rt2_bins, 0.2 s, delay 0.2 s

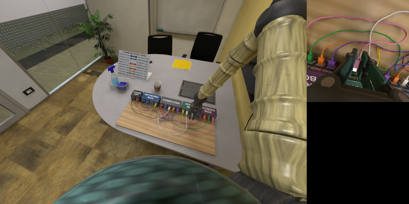R 610 -413 92, 0 -1 -100, 45 89 0, 14. Camera 128 -13 886, 65 -10 -75, -15 -99 0

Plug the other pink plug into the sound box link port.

0 131 125 120 128 128 128 254
